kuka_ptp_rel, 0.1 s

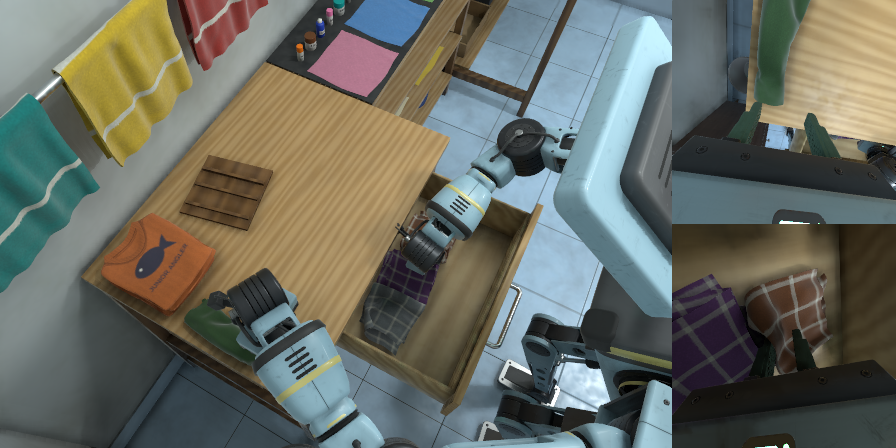R joints 98 8 -101 78 60 -101 77, 483 -99 658, 4 -50 -86, -3 -86 50, 24. L joints 118 39 -77 67 84 -98 26, 636 326 908, 1 -1 -100, -2 -100 1, 60. Torso joints 350. Base. Camera 402 492 1811, 24 -41 -88, -88 -48 -2

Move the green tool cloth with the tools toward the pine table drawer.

R: PTP_REL {A1 0.09, A2 0.24, A3 0.40, A4 0.58, A5 0.16, A6 0.13, A7 0.21}
